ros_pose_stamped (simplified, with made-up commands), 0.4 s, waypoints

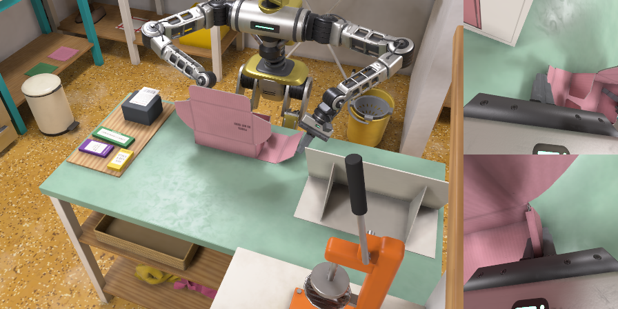R 476 -125 19, 43 1 -90, 1 -100 0, 9. L 466 266 60, 45 -34 -83, 3 -92 40, 0. Base. Camera 1539 475 1062, -66 -29 -69, -38 92 -2
right_pose: {position: {x: 0.4765, y: -0.1252, z: 0.0193}, orientation: {x: -0.975, y: -0.007, z: -0.222, w: 0.002}}
right_gripper: {position: 0.0093}
left_pose: {position: {x: 0.4660, y: 0.2657, z: 0.0597}, orientation: {x: 0.953, y: 0.061, z: 0.222, w: 0.195}}
left_gripper: {position: 0.0000}
base: {forward: 0.0000, left: 0.0000, turn_left: 0.000}

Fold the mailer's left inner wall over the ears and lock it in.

right_pose: {position: {x: 0.4765, y: -0.1243, z: 0.0103}, orientation: {x: -0.974, y: -0.006, z: -0.228, w: 0.002}}
right_gripper: {position: 0.0082}
left_pose: {position: {x: 0.4671, y: 0.2277, z: 0.0460}, orientation: {x: 0.917, y: 0.090, z: 0.216, w: 0.323}}
base: {forward: 0.0000, left: 0.0001, turn_left: 0.000}
